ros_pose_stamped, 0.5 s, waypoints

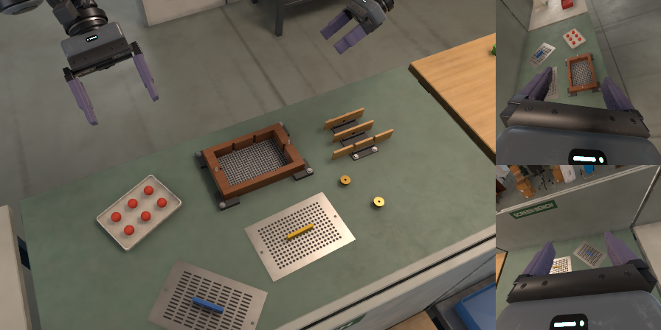R 491 -462 563, 86 6 -51, 2 -100 -8, 94. L 317 70 374, 2 -84 -55, -90 22 -36, 94. Base. Camera 994 -465 1087, -50 22 -84, 41 91 0
right_pose: {position: {x: 0.4908, y: -0.4617, z: 0.5628}, orientation: {x: -0.869, y: 0.012, z: -0.493, w: 0.040}}
right_gripper: {position: 0.0940}
left_pose: {position: {x: 0.3171, y: 0.0701, z: 0.3739}, orientation: {x: 0.475, y: -0.740, z: 0.406, w: 0.248}}
left_gripper: {position: 0.0940}
base: {forward: 0.0000, left: 0.0000, turn_left: 0.000}

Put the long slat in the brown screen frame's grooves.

right_pose: {position: {x: 0.5144, y: -0.4585, z: 0.4598}, orientation: {x: -0.886, y: 0.013, z: -0.450, w: 0.117}}
left_pose: {position: {x: 0.3172, y: 0.0700, z: 0.3740}, orientation: {x: 0.475, y: -0.740, z: 0.406, w: 0.248}}
